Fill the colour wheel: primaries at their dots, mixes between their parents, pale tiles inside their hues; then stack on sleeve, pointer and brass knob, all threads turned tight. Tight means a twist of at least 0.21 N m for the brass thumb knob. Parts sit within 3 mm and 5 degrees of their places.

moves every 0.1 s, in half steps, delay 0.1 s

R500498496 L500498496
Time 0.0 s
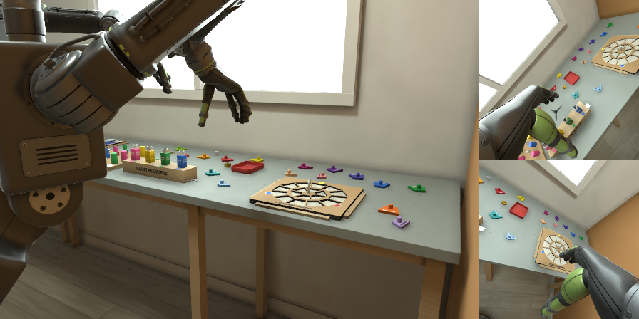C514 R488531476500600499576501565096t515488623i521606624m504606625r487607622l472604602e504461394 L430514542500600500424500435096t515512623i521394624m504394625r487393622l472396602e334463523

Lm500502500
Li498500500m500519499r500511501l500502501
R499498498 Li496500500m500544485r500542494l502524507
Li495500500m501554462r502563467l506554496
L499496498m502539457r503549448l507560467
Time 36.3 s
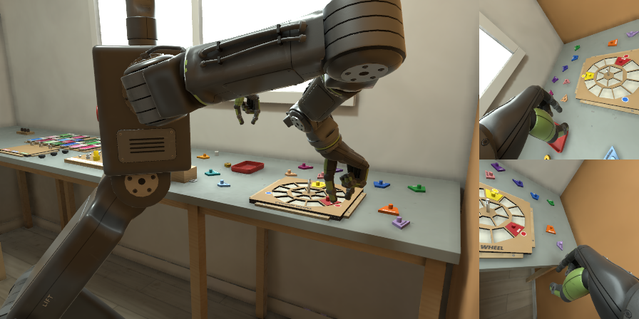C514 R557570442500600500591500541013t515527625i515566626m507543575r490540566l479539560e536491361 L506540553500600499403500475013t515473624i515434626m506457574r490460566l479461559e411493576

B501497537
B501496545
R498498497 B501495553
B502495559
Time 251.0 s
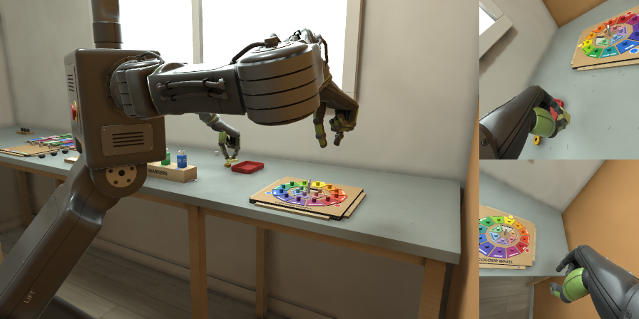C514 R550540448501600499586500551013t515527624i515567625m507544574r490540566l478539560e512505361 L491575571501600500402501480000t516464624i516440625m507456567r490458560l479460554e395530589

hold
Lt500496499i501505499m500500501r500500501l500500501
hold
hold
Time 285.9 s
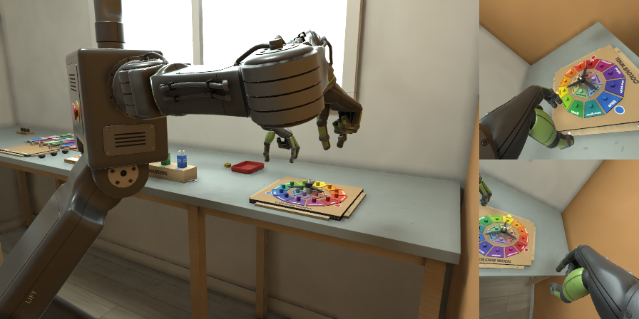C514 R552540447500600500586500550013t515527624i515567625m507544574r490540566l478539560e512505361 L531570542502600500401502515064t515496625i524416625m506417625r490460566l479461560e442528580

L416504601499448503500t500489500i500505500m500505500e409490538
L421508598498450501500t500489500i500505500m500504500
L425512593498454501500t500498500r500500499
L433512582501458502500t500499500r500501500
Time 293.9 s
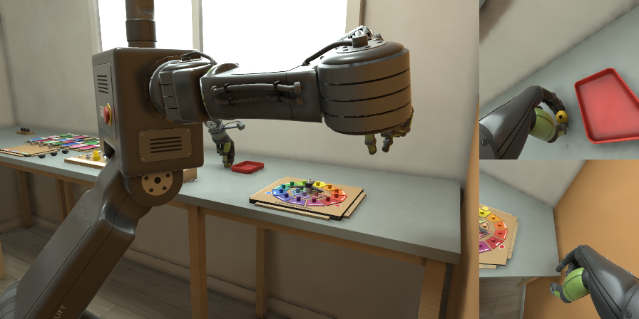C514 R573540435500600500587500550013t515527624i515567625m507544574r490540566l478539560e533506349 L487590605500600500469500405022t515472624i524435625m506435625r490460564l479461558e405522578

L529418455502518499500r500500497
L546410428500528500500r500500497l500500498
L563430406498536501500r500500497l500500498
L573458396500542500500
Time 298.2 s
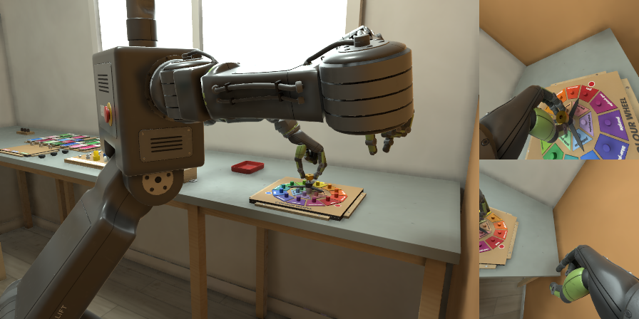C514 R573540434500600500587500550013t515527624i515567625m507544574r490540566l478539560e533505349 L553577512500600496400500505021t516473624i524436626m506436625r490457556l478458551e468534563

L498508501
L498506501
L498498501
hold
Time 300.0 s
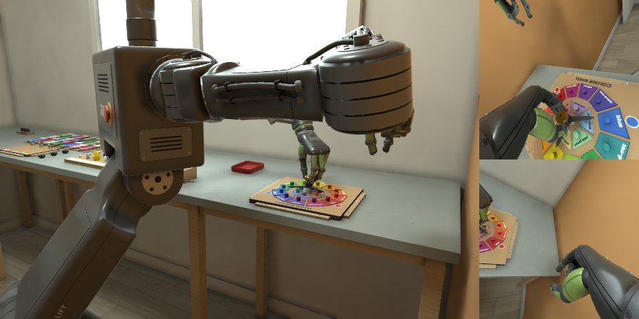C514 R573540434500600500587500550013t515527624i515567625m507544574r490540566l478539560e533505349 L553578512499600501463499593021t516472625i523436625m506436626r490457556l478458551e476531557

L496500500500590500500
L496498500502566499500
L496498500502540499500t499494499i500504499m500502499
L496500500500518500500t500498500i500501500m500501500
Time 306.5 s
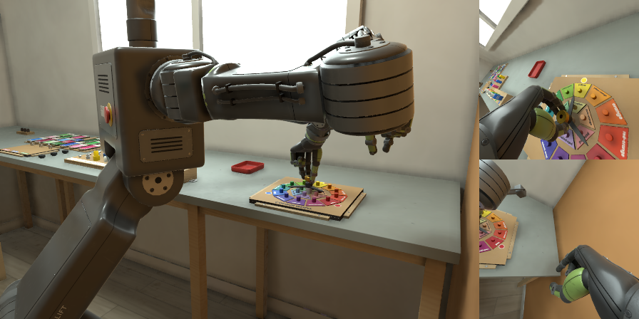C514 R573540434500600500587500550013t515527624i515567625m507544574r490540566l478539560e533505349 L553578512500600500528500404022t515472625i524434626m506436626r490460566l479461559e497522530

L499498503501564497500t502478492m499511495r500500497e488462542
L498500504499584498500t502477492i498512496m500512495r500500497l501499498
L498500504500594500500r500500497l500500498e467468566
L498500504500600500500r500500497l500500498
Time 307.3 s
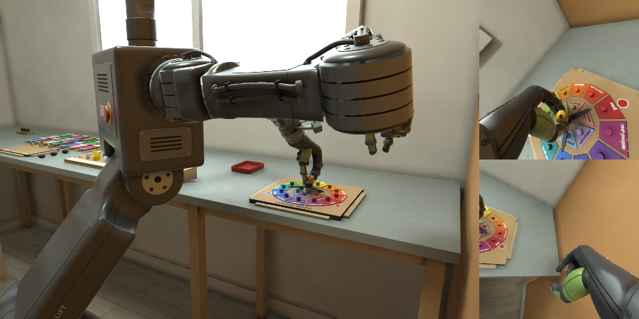C514 R573540434500600500587500550013t515527624i515567625m507544574r490540566l478539560e533505349 L553578512500600500419500442020t516471624i523435625m506437625r491460559l479460553e485512553

L500502500499598498500
L497502499499590498500i499511497r499499499l500499499e462484534
L497502499498582501500
L497502499498576501500
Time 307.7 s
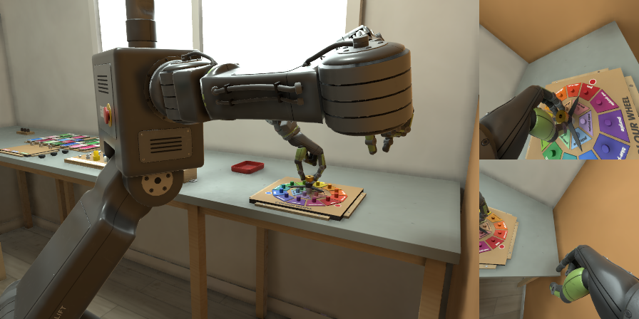C514 R573540434500600500587500550013t515527624i515567625m507544574r490540566l478539560e533506349 L553578512500600500400500508019t516470624i524435625m505437625r490459557l478459551e474509563

L496502498499568498500r500499499
L498502497499562498500
L498500497498560501500
L498500497498564501500e506556494
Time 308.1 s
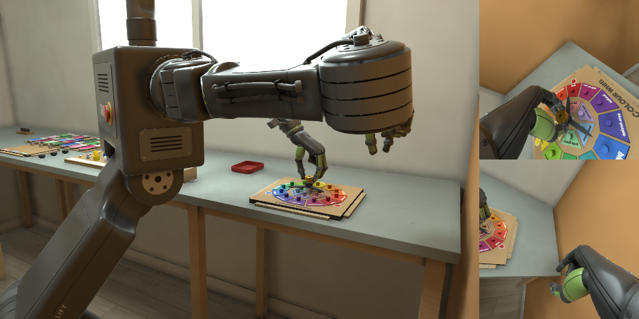C514 R573540434500600500587500550013t515527624i515567625m507544574r490540566l478539560e533505349 L553578512500600501416500555019t515471624i524436625m505437625r490458556l478458551e472507565

L498500497499568498500e509580488
L498498497499574498500e517582474
L498498497500584500500
L497500495498594501500
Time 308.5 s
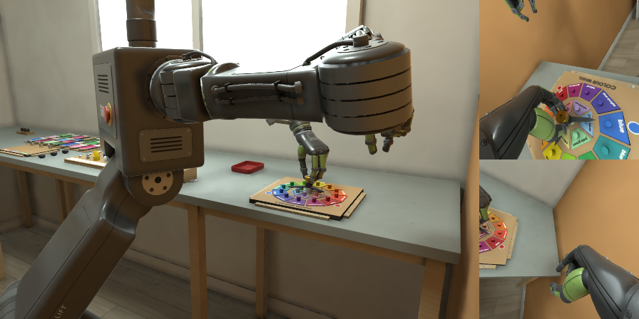C514 R573540434500600500587500550013t515527624i515567625m507544574r490540566l478539560e533506349 L553578512501600500454500589019t515471624i524436625m505437625r490458556l478458551e474521562

L497498495500600500500
L497498495500592500500
L494496494498566501500
L494496494498540501500t500484496i499507498m500507498
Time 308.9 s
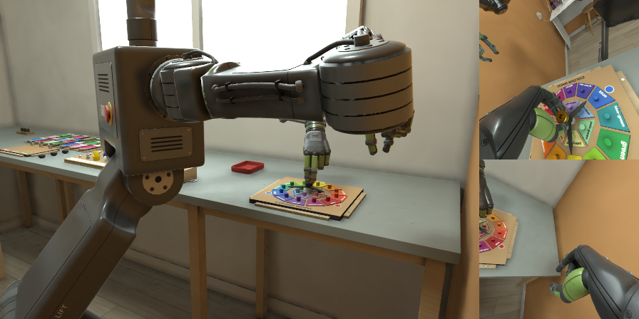C514 R573541434500600500587500550013t515527624i515567625m507544574r490540566l478539560e533505349 L553578512501600500520500598019t516471624i524436625m505438625r490458556l478458551e487524548

Lt500496499i500502499m500501499
L495496499501506502500t500501500i500498500m500498500
L496496498t500503500i500496500m500496500
Lt500505499i500493500m500492500r500500501l500500501
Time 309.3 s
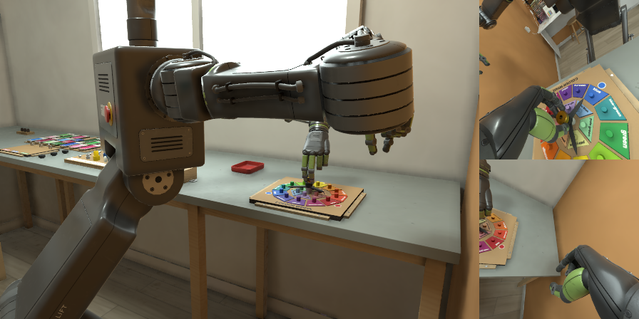C514 R573540434500600500587500550013t515527624i515567625m507544574r490540566l478539560e533505349 L553578511500600499532501595024t516474625i524435625m505436625r490458556l478458551e491523542

Lt499507499i500493500m500491500r500500503
Lr500501503l501502505
Lt500502500m501497500r500502507l500501503
L497498502500492500500r500501505l501503504
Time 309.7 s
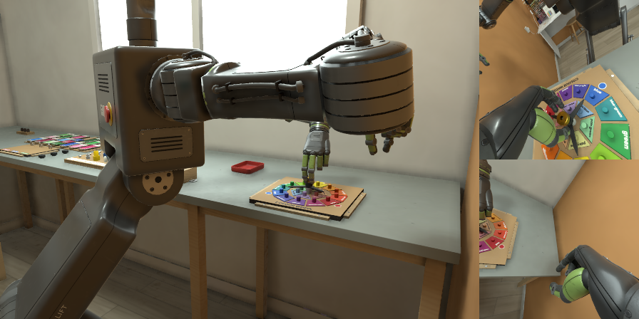C514 R573540434500600500587500550013t515527624i515567625m507544574r490540566l478539560e533505349 L553578511500600499532501595039t515481624i524427625m505427625r490459560l479460554e492523541

L497498502500466500500r500501504l501502503e474498539
L497500502500436500500t500499500r500500502
L496498505500416500500r500500502
L495498503500406500500l500499501
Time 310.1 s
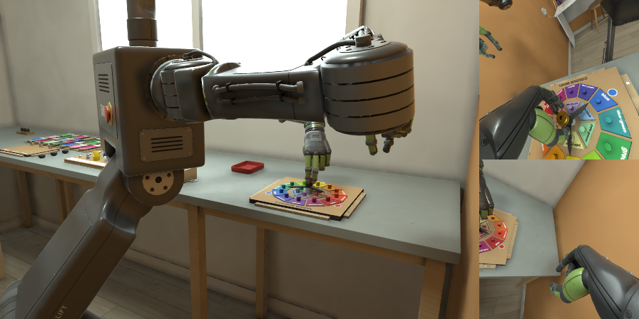C514 R573541434500600500587500550013t515527624i515567625m507544574r490540566l478539560e533505349 L553578511500600500500500600038t515480624i524427625m506427625r490460565l479462558e486523549

L497498502500408500500e441488561
L497500499498412501500l500499501
L500498500497420499500l500500501
L497498499497426499500
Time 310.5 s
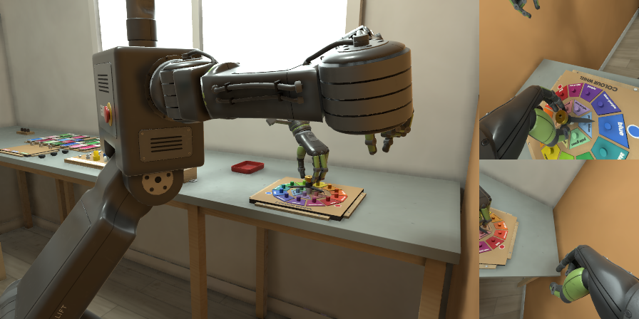C514 R573540434500600500587500550013t515527624i515567625m507544574r490540566l478539560e533505349 L553578512500600500438500579038t515480624i524427625m506427625r490460566l479461559e474521562

L497498502500430500500
L497498502500432500500
L498498501498430501500
L498498501498428501500
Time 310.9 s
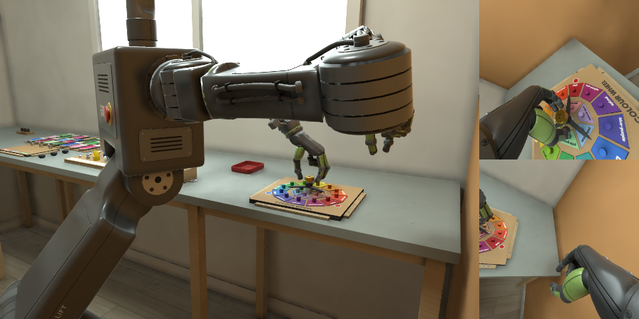C514 R573540434500600500587500550013t515527624i515567625m507544574r490540566l478539560e533505349 L553578512500600500407500538038t515480624i524427625m506427625r490460566l479461559e470516566

L498498501500418500500
L499496503500408500500
L500496500500402500500
L498498501501402502500
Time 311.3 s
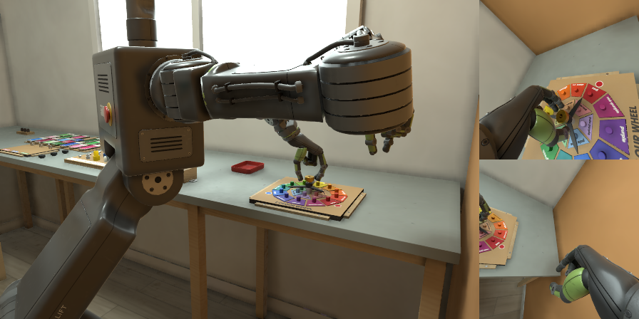C514 R573540434500600500587500550013t515527624i515567625m507544574r490540566l478539560e533505349 L553578512500600499403500476038t515480624i524427625m506427625r490460566l479461559e474518563

L498498501501400502500
L497498499501400502500e557516431
L497496499501400502500
L495496499501398502500t500496500i500504500m500505500e553492424
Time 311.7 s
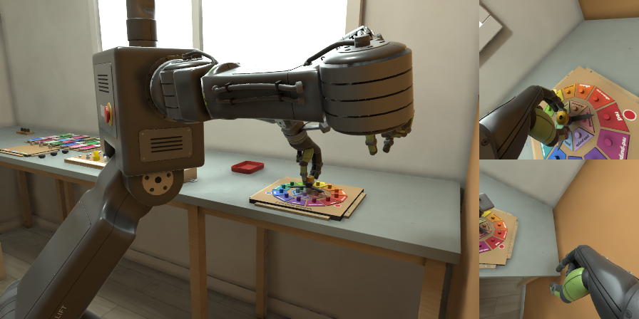C514 R573541434500600500587500550013t515527624i515567625m507544574r490540566l478539560e533505349 L553578512501600499444500417038t515480624i524427625m506427625r490460566l479461559e485523550

L495500499499400503500e551464425
L497496499501406502500t500496500i500504500m500505500e543468428
L497494499501430502500t500497500i500504500m500505500
L496496500500456500500t500497500i500504500m500505500
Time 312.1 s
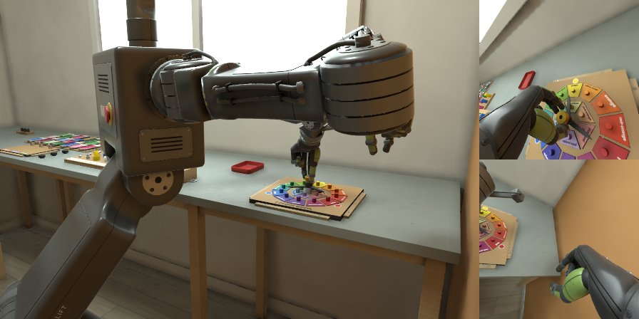C514 R573541434500600500587500550013t515527624i515567625m507544574r490540566l478539560e533505349 L553578512500600500512500401029t515476624i524431625m506432625r490460566l479461559e496519535

L496498500500480500500t499497500i500504500m500505500
L497498499500494500500t499497500i500504500m500505500
Lt500501500i499500500m500501499
Lt501492498i499503499m500504498r500500499l500500499
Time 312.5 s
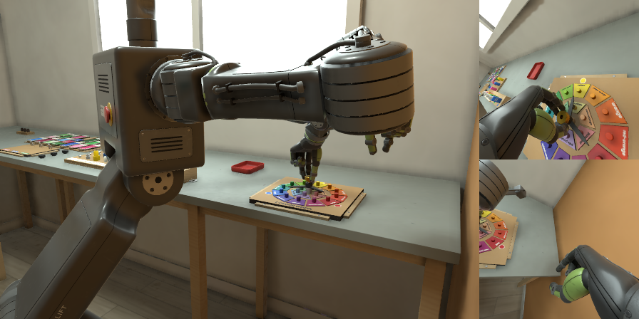C514 R573540434500600500587500550013t515527624i515567625m507544574r490540566l478539560e533505349 L553578512500600500525500403024t515474624i524435625m506436625r490460566l479461559e497520530

Lt502483495i499507497m499508496r500500497l501500498
Lt502478493i499511496m499511495l501500497
L497498502500506500500t502480494r500500497
L497498502500530500500m500511496r500500497l501500497e493484520
L498500504499556498500i498510497r500500497e489464537
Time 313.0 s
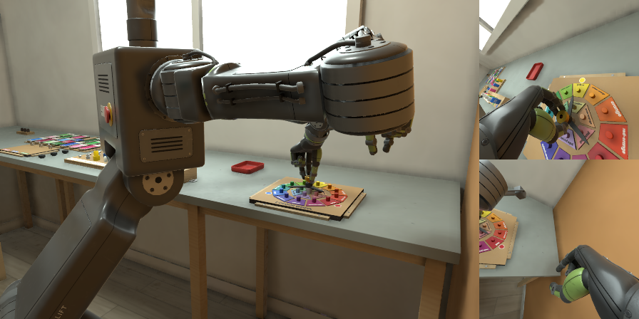C514 R573541434500600500587500550013t515527624i515567625m507544574r490540566l478539560e533505349 L553578512500600500521500402020t516471624i524436625m506438625r490460562l479461556e497520531

L498500504499578498500m500510496r500500497l500500498
L499502503500594500500t501480494r500500497l500500498
L499502503500598500500
L499502503499598498500
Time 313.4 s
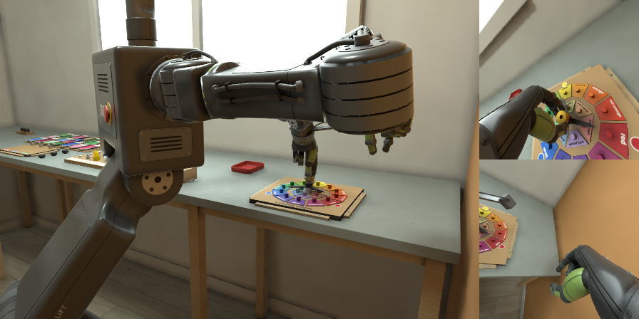C514 R573540434500600500587500550013t515527624i515567625m507544574r490540566l478539560e533505349 L553578512500600500461500408020t516472624i524436624m506438625r490460559l479461553e493514542

L498502501499600498500r500499498l500499499e449482567
L498502501500600500500
L498504501500600500500e448486557
L497504499499598498500r499499499l500499499
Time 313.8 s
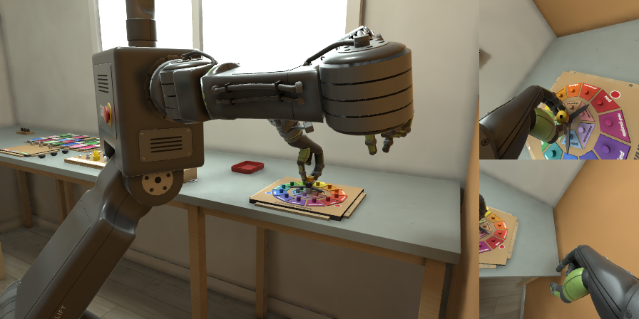C514 R573541434500600500587500550013t515527624i515567625m507544574r490540566l478539560e533505349 L553578512500600500409500458020t516472624i524436625m506438625r491459557l479460552e482510556

L497504499499590498500
Re500498500 L497504499497582499500e475486520
L495504499498574501500t500480493r500498499l500499500
L496504498498566501500
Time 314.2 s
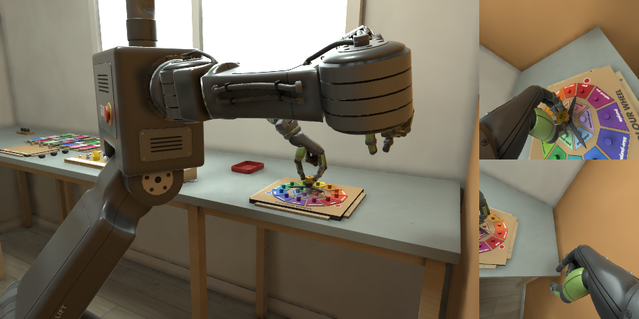C514 R573540434500600500587500550013t515527624i515567625m507544574r490540566l478539560e533505349 L553578512500600500403500523020t516471624i524436625m506438625r490459556l478459551e474506564

L497504499497560499500
L497502499499558498500
L497502499499562498500e499566498
L499500498498568501500e506594487
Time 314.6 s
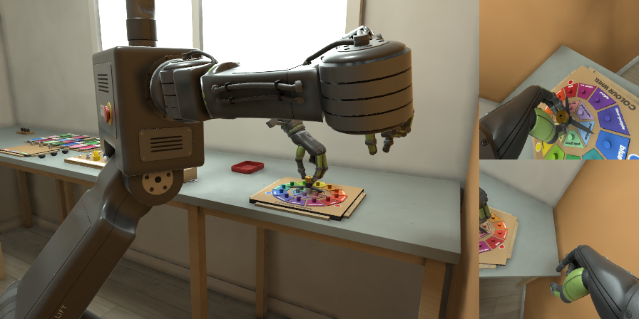C514 R573540434500600500587500550013t515527624i515567625m507544574r490540566l478539560e533505349 L553578512501600501422500563020t515471623i524436625m506437625r490457556l478458551e473508565

L497500499498574501500
L496500498500586500500
L496500498500596500500
L496500498498598501500
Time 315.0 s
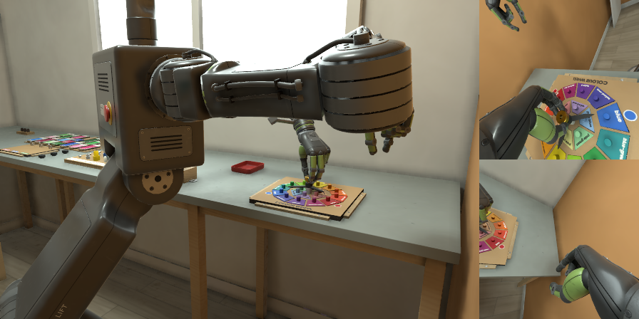C514 R573540434500600500587500550013t515527624i515567625m507544574r490540566l478539560e533505348 L553578512500600501471499596020t515471623i524436625m506437625r490457556l478458551e477522559

L496498498498590501500
L495498496500566500500
L495498496500540500500t501487497i499506499m500507498
L496496498500518500500t500496500i500501500m500501500
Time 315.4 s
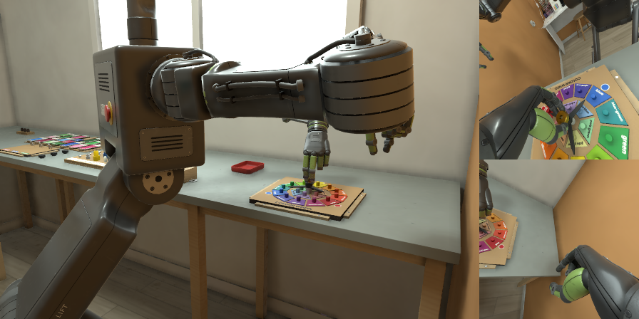C514 R573541434500600500587500550013t515527624i515567625m507544574r490540566l478539560e533505348 L553578511500600500527500596020t515472623i524437625m506438625r490457556l478458551e490523544

Lt500501500i500498500m500498500
Lt500502500i500496500m500496500
Lt500505499i500493500m500490500r500501501l500500501
Lt500506500i500493500m500491500r500502504
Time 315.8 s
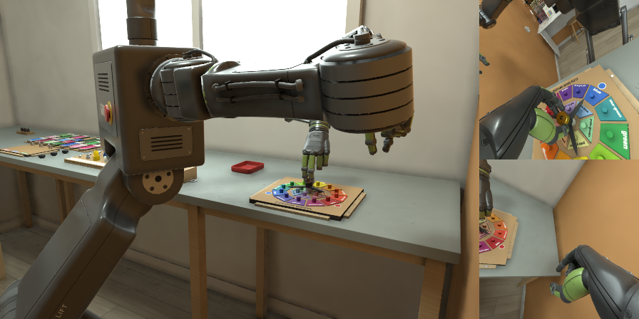C514 R573540434500600500587500550013t515527624i515567625m507544574r490540566l478539560e533505348 L553578511500600499532500595027t515476624i524434625m506435625r490457556l478458551e491523542

Ll501502505
Lt500501500r500501506l500501503
L497498502500492500500t500499500r500501505l501502504
L497498502500466500500i500499500r500501504l501502503e474502539
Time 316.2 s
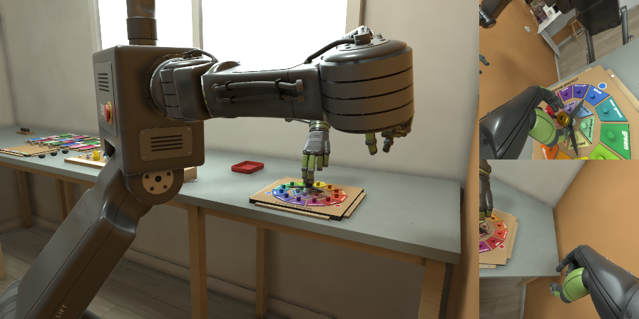C514 R573540434500600500587500550013t515527624i515567625m507544574r490540566l478539560e533505349 L553578511500600500531500595038t515480624i524428625m506427625r490459562l478460555e491523541

L498500504500438500500r500500502l501501503
L496500505500418500500r500500502
L497498502500406500500e435494574
L497498502500402500500l500500501
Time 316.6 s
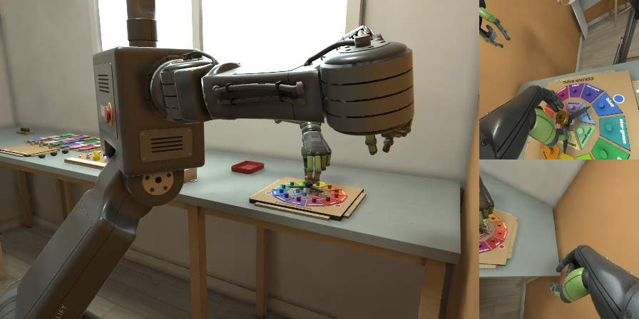C514 R573540434500600500587500550013t515527624i515567625m507544574r490540566l478539560e533505349 L553579512500600500483499598038t515480624i524427625m506427625r490460565l479461558e483524553

L497496499497406499500e453464549
L497498499497420499500
L498498501499432498500
L498500501500436500500e497454507
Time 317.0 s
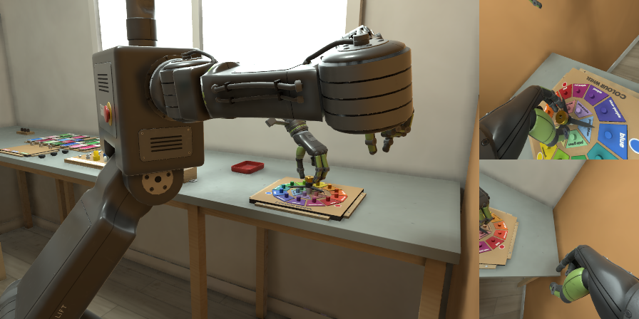C514 R573540434500600500587500550013t515527624i515567625m507544574r490540566l478539560e533505348 L553579512500600500427500568038t515479624i524427625m506427625r490460566l479461559e472517564

L497498499498438501500e504452500
L496498500498438501500
L497498502498436501500
L499496503500426500500
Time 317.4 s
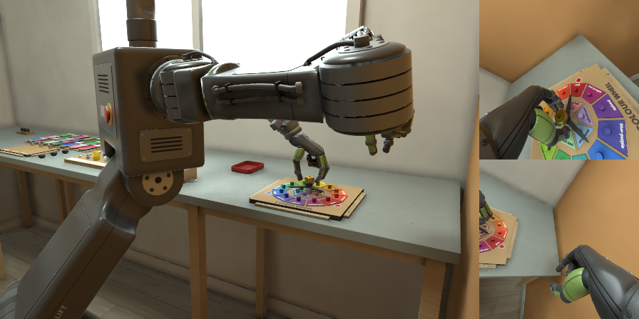C514 R573541434500600500587500550013t515527624i515567625m507544574r490540566l478539560e533506349 L553579512500600500404500529038t515479624i524427625m506427625r490460566l479461559e472509565

L498498501500414500500
L498498501500406500500e543512463
L500496500500400500500
L498496501501400502500
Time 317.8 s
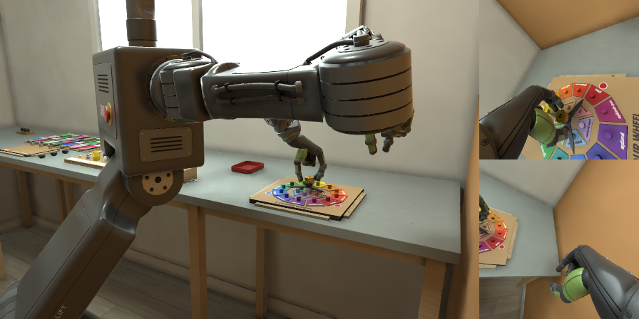C514 R573540434500600500587500550013t515527624i515567625m507544574r490540566l478539560e533505349 L553578512500600499406500466038t515479624i524427625m506427625r490460566l479461559e477511561

L497498502501398502500e558520433
L497498502501398502500
L496498500501400502500m500501500
L495498499499400503500t500496500i500504500m500505500e545518424
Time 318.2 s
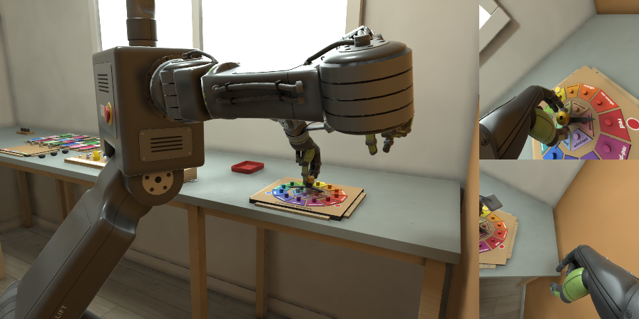C514 R573541434500600500587500550013t515527624i515567625m507544574r490540566l478539560e533505349 L553578512501600499454500411038t515479624i524427625m506427625r490460566l479461559e489515548

L496498498499402503500e541498424
L496496498501420502500t500496500m500505500
L496496498501446502500t500497500i500503500m500505500
L496498500500472500500t500497500i500503500m500505500
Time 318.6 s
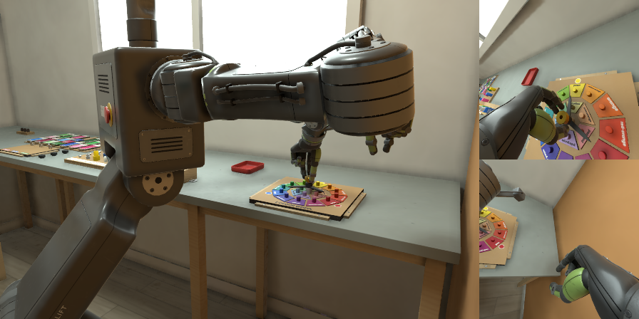C514 R573541434500600500587500550013t515527624i515567625m507544574r490540566l478539560e533505349 L553578511500600500517500401028t515475624i524431625m506433625r490460566l479461559e497517533

Lt500497500i500503500m500505500
L497498502500498500500t500497500i500503500m500499500
Lt500501501i500503501m500499500
Lt500501500i500503501
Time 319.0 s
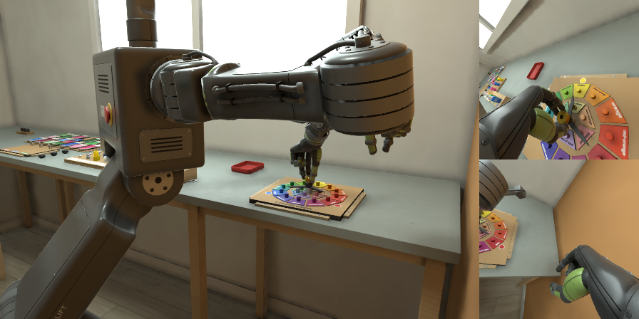C514 R573540434500600500587500550013t515527624i515567625m507544574r490540566l478539560e533505349 L553578512500600500525500403024t515474624i524434625m506435625r490460566l479461559e498519531

Lt501495499i499501500m500503499
Lt501488497i499504498m500506498r500500498l500499498
L497500499500518500500i499503498r500500497l501500497
L498500501499546498500t501488497i499505498m500505498r500500497l501499497
L498500504499572498500t501487496i499507498m500506497r500500497l501499497e480478549
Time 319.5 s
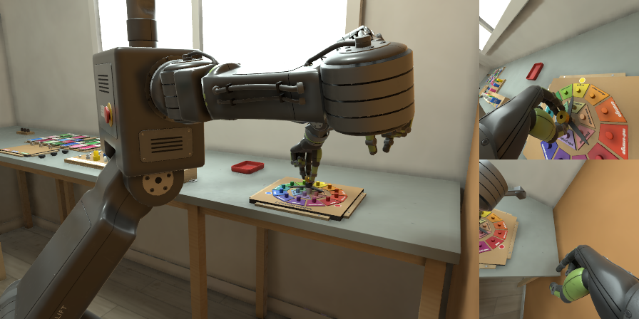C514 R573541434500600500587500550013t515527624i515567625m507544574r490540566l478539560e533505349 L553578512500600500520500402021t515472624i524435625m506437625r490460564l479461557e497518531

L498502504499590498500t500486496m500507497r500500497
L499502503500598500500r500500497l500500498e465474565
L499502503500598500500t500483495i499507498m500507498r500500497l500500498
L499502503500598500500t500481494i499508497m500508497l500500498e452474568
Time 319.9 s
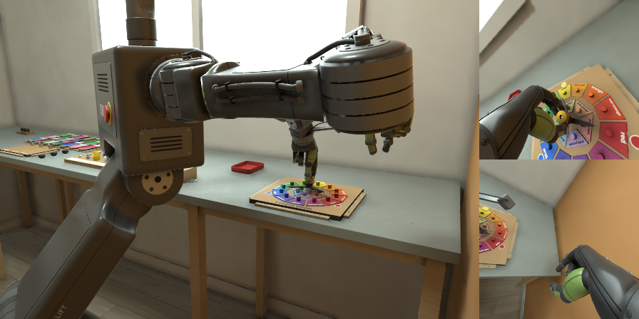C514 R573540434500600500587500550013t515527624i515567625m507544574r490540566l478539560e533505349 L553578512500600500459500409021t516472624i523436625m506438624r490460560l479460554e491513544

L498502501499598498500t501479493i499509497m500509496r500499498l500499498
L498502501499600498500m499509497
L498502501499600498500i499509498r500499498e448486550
L498502501499594498500r499499499l500499499
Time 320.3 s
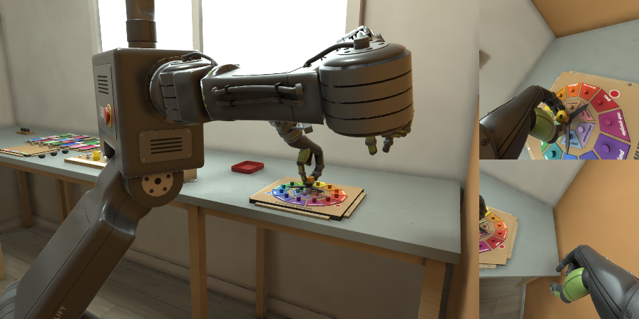C514 R573540434500600500587500550013t515527624i515567625m507544574r490540566l478539560e533506349 L553578512500600500408500460020t516471624i524436624m506437624r490459558l479459552e480509558

L497502499498582501500e470480525
L497504499498574501500e484474512
L497504499497568499500t500481494i498510497m500510496r500498499
L497502499497560499500
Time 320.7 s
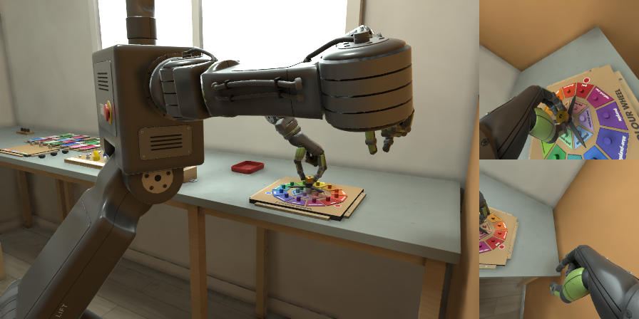C514 R573540434500600500587500550013t515527624i515567625m507544574r490540566l478539560e533505349 L553578512500600500403500522020t516471623i524435625m505437625r490459557l478458551e474504564

L499502498500556500500
L499502498500558500500e501556502
L499500498497564499500e497592499
L499498498497568499500e508598486
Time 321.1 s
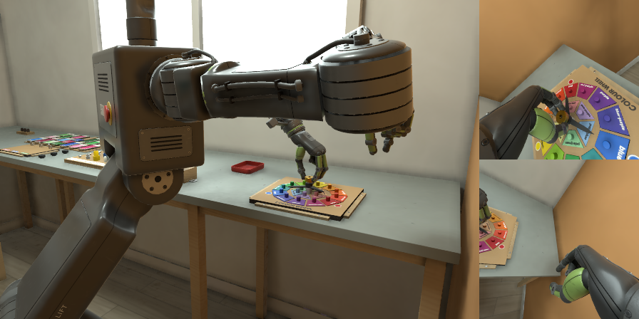C514 R573541434500600500587500550013t515527624i515567625m507544574r490540566l478539560e533506349 L553578512501600501422500562020t515471624i523436625m505438624r490457556l478458551e473508564

L499500498498576501500e524574467
L496500498500588500500t500482495i499508498m501509497
L496498498500596500500t500480493i499509497m501510496
L496498498500598500500
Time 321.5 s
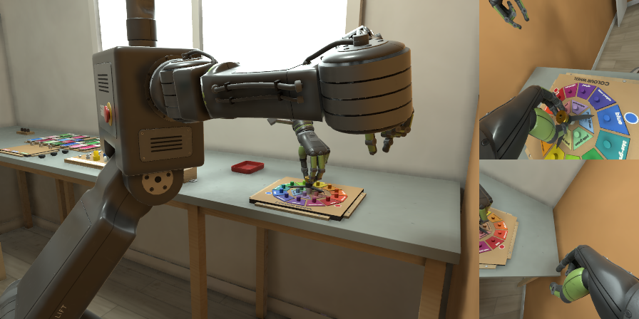C514 R573540434500600500587500550013t515527624i515567625m507544574r490540566l478539560e533505349 L553579512501600500467500595020t515471624i524436625m505437625r490457556l478458551e478523559

L495498496498584501500
L495498496498560501500
L496496498500532500500t500489497i499504499m500505498
L496496498502514499500t500499500i500499500m500499500
